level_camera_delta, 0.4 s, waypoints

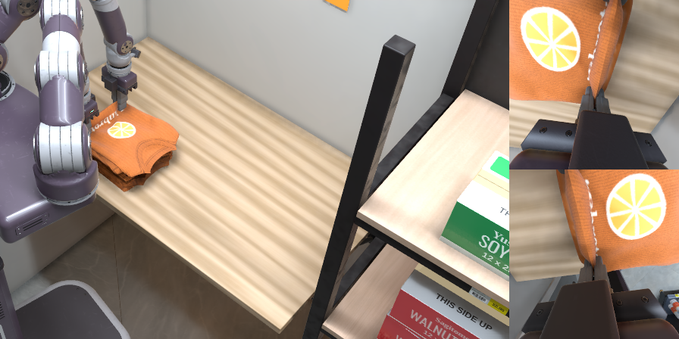R -352 1422 1441, 3 100 3, 81 -1 -59, 8. L -268 1420 1560, -3 100 -5, -81 0 58, 8. Base. Camera 1519, 7 73 68, 100 -9 0

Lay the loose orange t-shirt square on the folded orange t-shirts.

R497501502501502500498 L499500501500499500497 B500500500
